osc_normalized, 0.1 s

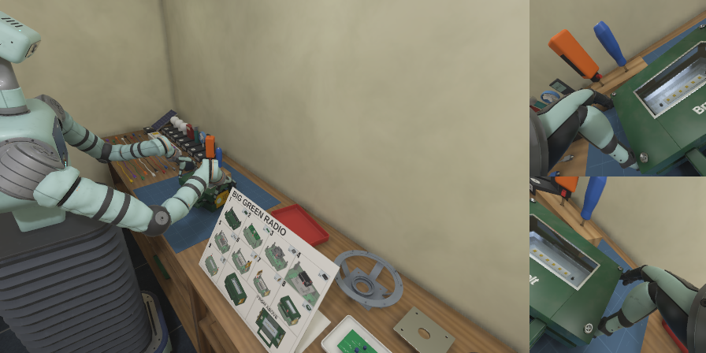R 579 -41 80, -5 16 -99, 95 30 0, 81, tips 15 -7 104, 21 93 103, 4 93 104. L 499 178 81, 6 -15 -99, -91 -41 0, 81, tips 8 12 102, 15 -91 103, 3 -94 105. Base. Camera 207 -927 738, 47 72 -51, 85 -53 4

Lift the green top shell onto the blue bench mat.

[-0.016, -0.014, 0.071, 0.000, 0.000, 0.000, -0.78, 0.000, 0.000, 0.000, 0.000, 0.000, 0.000, 0.000, 0.000, 0.000, -0.017, -0.014, 0.070, 0.000, 0.000, 0.000, -1.00, -0.007, -0.029, 0.012, 0.016, -0.009, -0.005, 0.000, 0.000, 0.000, 0.000, 0.000, 0.000]
